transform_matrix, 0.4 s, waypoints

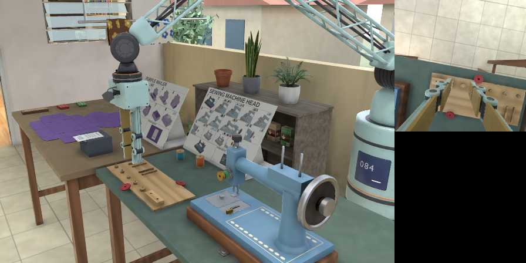R 893 -393 161, 1 2 -100, 4 -100 -2, 46. Base. Camera 1348 634 610, -54 -78 -32, -82 57 -1
matrix: 0.999 0.041 0.006 0.893 0.041 -0.999 0.019 -0.393 0.006 -0.019 -1.000 0.161; gripper: 0.046
base: 0.000 0.000 0.000

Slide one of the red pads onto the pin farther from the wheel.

matrix: 1.000 0.003 0.030 0.915 0.003 -1.000 0.004 -0.462 0.030 -0.004 -1.000 0.068
